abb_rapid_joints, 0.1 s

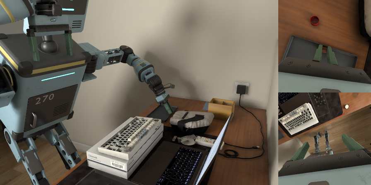R joints 157 32 -78 95 -53 115 -105, 400 -149 1216, 1 0 -100, 0 -100 0, 110. L joints 99 98 -96 111 -122 39 47, 428 570 771, 48 13 -87, 28 -96 1, 16. Torso joints 360. Base. Camera 1073 -561 1319, -59 75 -31, 79 61 -2
T_ROB_R: MoveAbsJ [157.5,32.1,-78.3,95.0,-52.9,115.2,-105.1], vmax, fine, tool0;
T_ROB_R: g_MoveTo 110.0;
T_ROB_L: MoveAbsJ [98.6,97.7,-96.2,111.3,-121.9,39.3,47.4], vmax, fine, tool0;
T_ROB_L: g_MoveTo 16.4;
Set_torso [360.3];
Set_base [0.0,0.0,0.0];

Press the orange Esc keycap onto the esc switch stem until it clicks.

T_ROB_L: MoveAbsJ [98.7,97.9,-96.0,111.5,-121.6,39.5,47.2], vmax, fine, tool0;
T_ROB_L: g_MoveTo 15.0;
Set_base [0.0,-0.1,0.0];
